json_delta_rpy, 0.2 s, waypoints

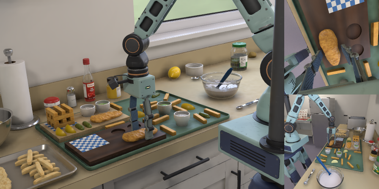R 369 246 43, 0 0 -100, 100 7 0, 66. Base. Camera -625 803 541, 82 -47 -32, -51 -86 -6

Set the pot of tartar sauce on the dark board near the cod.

{"arm": {"position": {"x": 0.0, "y": 0.0, "z": 1.2}, "rotation": {"roll": 0.0, "pitch": -0.1, "yaw": 0.0}, "grip": 0.50}}
